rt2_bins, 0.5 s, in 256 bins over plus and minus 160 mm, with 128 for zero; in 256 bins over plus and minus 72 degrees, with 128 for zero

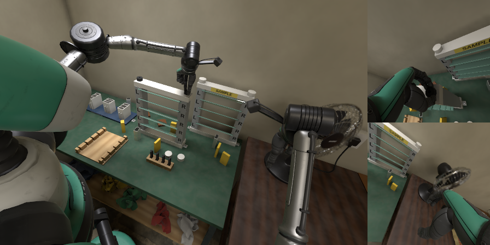R 599 -175 360, 1 -2 -100, 96 27 0, 66, tips 15 6 125, 23 87 126, 6 87 126, -10 40 66, -21 39 60. L 617 279 344, 0 -1 -100, -50 -86 1, 20, tips 17 -30 124, 24 -64 124, 6 -65 125, -10 -41 64, -21 -39 58. Base. Camera 159 -281 721, 50 61 -62, 82 -57 10

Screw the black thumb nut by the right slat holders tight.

0 128 128 128 128 128 128 81 128 128 128 128 128 128 128 128 128 128 128 128 128 128 128 127 127 128 129 127 33 244 127 130 129 128 128 128 128 128 129 128 128 126 129 127 125 128 128 128
